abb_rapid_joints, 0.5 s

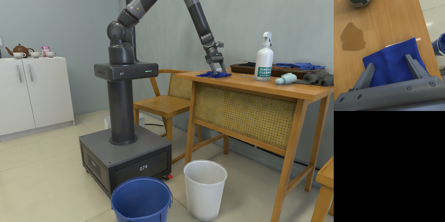R joints -37 41 21 113 -84 37 -56, 466 418 773, 51 1 -86, 2 -100 1, 83. Camera 1233 -616 929, -74 60 -30, 63 77 0
MoveAbsJ [-36.7,41.1,21.2,113.5,-83.9,36.9,-55.9], vmax, fine, tool0;
g_MoveTo 82.8;

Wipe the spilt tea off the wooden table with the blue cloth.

MoveAbsJ [-36.6,41.3,21.2,113.3,-83.7,36.8,-56.3], vmax, fine, tool0;
